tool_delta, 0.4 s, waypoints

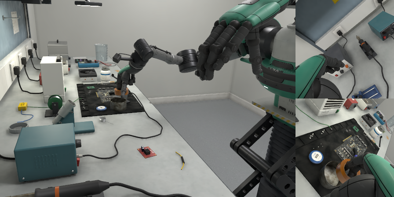R -81 332 980, 0 100 0, -58 0 82, 96, tips 72 -30 100, 21 92 127, 4 75 125, -10 40 66, -22 39 59. L 153 96 436, 0 100 0, 95 0 30, 96, tips 15 12 123, 21 -106 124, 4 -106 125, -13 -107 122, -28 -104 102. Camera 1268, 1 34 94, 100 -4 0

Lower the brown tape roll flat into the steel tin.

R510501514484515500500t500499500i503507499m499493498r500500500l500500499 L500500500
